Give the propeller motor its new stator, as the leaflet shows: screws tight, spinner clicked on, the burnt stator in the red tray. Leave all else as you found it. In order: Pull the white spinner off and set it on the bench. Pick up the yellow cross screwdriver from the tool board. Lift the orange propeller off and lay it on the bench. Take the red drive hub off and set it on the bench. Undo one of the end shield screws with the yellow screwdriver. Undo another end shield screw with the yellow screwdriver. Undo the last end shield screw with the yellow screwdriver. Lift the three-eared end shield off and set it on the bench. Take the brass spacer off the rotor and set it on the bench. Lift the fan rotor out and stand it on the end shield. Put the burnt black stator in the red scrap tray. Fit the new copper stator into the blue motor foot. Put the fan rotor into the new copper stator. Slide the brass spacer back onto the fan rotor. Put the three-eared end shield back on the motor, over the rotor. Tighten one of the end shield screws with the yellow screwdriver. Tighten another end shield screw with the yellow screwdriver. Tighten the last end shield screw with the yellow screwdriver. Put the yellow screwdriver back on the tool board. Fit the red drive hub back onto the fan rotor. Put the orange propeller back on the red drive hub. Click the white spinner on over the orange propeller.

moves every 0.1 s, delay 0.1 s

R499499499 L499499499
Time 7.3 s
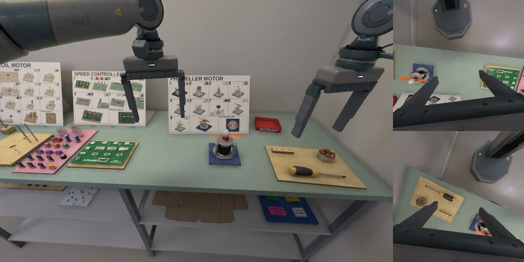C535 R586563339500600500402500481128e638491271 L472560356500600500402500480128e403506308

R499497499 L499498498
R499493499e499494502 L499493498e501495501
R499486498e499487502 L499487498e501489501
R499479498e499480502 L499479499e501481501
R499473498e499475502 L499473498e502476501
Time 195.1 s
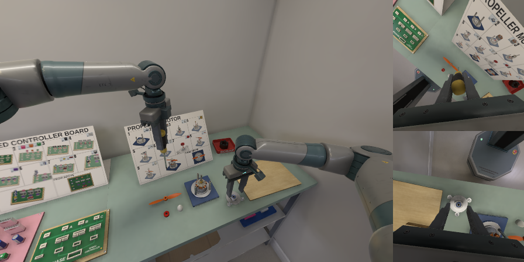C535 R544656352500600500407500464052e623582323 L468597365500600500528500596029e399524314

R499511499
R498522499500501500500
R498526499
R499521499501501500500
R499512499
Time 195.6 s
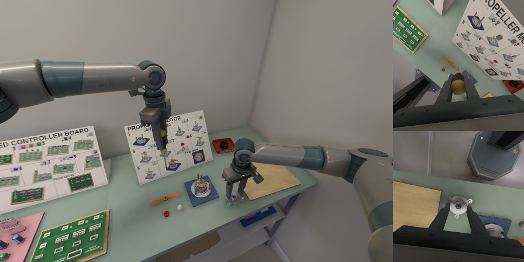C535 R543661352500600500406500465052e623584323 L468597365500600500528500596029e399524314

hold
hold
R499499499500500500460
R499499499500500500460
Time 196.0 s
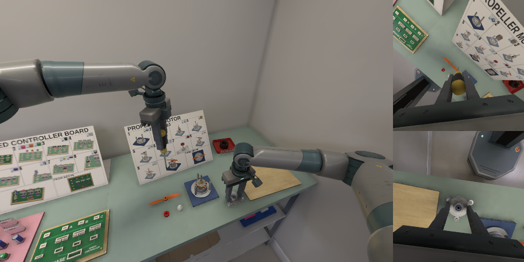C535 R543664352500600500406500465052e622586322 L468597365500600500528500596029e399524314

R499499499500500500460
hold
R499495499
R499479499
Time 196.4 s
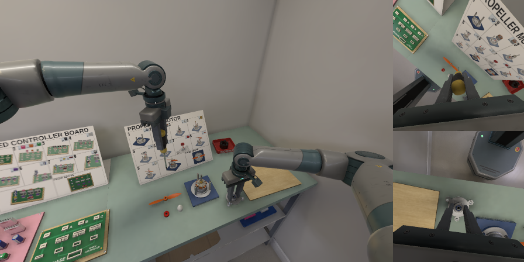C535 R543664352500600500406500465031e622586323 L468597365500600500528500596029e399524314

R499459499
R500442498e502472507
R498432499
R491429501
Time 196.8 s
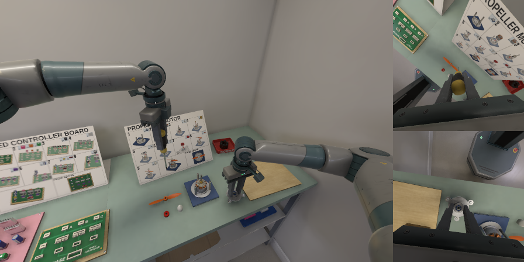C535 R543654352500600501406500465031e623582323 L468597365500600500528500596029e399524314

R480432503
R462445508
R447461512
R436477515
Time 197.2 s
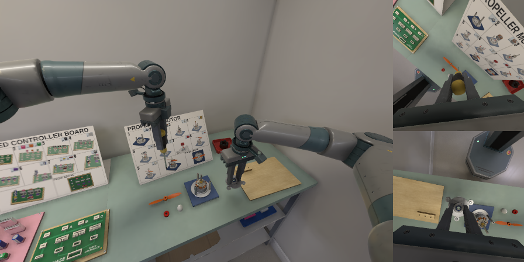C535 R538633354500600501406500465031e619572329 L467597365500600500528500596029e399524314

R431488515500499500500e433496535
R435495514
R444498512
R459501508
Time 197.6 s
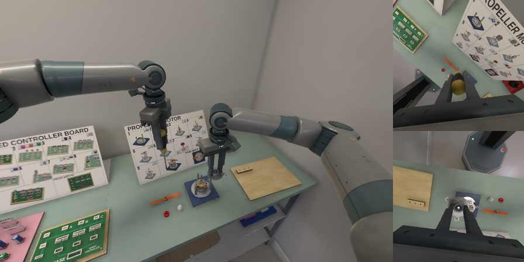C535 R518628359500600499406500465031e600570340 L468597365500600500528500596029e400524313

R472503505
R485508503
R492511501
R497509500
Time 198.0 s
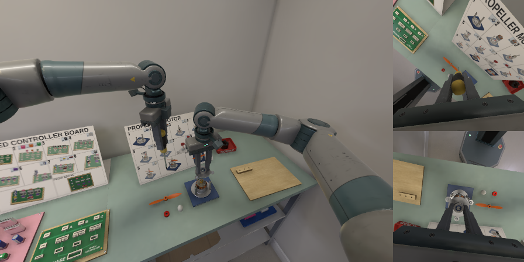C535 R507629361500600500406500465031e589571344 L468597365500600500528500596029e400524314

hold
hold
hold
hold
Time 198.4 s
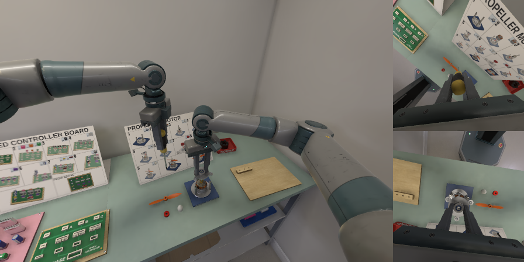C535 R506632362500600500406500465031e589573344 L468597365500600500528500596029e400524314

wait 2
R500502499
R500505499
R500509499
R500510499
R500508499
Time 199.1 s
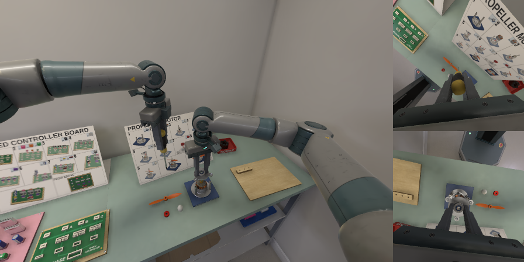C535 R506633362500600500406500465031e589574344 L468597365500600500528500596029e400524314

hold
hold
hold
hold
